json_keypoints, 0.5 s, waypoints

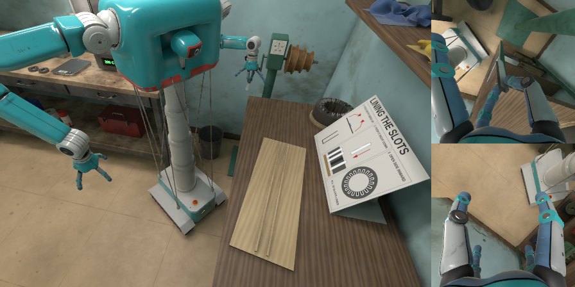R 102 -485 918, -25 2 -97, 87 45 -21, 126, tips 0 -73 123, 72 0 123, 0 72 123, -72 0 123. L 98 489 970, 8 -2 -100, -25 97 -3, 8, tips 0 12 123, 98 0 107, 0 -10 124, -97 0 107. Base. Camera 793 -501 1605, -49 51 -71, 69 72 3
{"right": {"points": [131.6, -487.3, 1034.3, 38.7, -518.2, 933.5, 165.3, -452.3, 902.4], "thumb": [0.0, -72.6, 123.2], "index": [72.4, 0.0, 123.3], "middle": [0.0, 72.4, 123.3], "ring": [-72.4, 0.0, 123.3]}, "left": {"points": [88.4, 491.1, 1089.6, 94.4, 502.8, 969.5, 101.3, 475.7, 970.4], "thumb": [0.0, 11.8, 122.7], "index": [97.9, 0.0, 106.6], "middle": [0.0, -9.6, 123.5], "ring": [-96.8, 0.0, 107.4]}, "base": [0.0, 0.0, 0.000]}

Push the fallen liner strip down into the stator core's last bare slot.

{"right": {"points": [131.7, -487.2, 1033.9, 38.8, -518.1, 933.1, 165.4, -452.0, 902.1], "thumb": [0.0, -72.5, 123.2], "index": [72.3, 0.0, 123.3], "middle": [0.0, 72.3, 123.3], "ring": [-72.3, 0.0, 123.3]}, "left": {"points": [126.9, 493.8, 1129.9, 125.8, 503.8, 1009.5, 126.4, 475.8, 1010.4], "thumb": [0.0, 14.2, 123.9], "index": [97.8, 0.0, 106.7], "middle": [0.0, -7.0, 122.9], "ring": [-97.4, 0.0, 106.8]}}
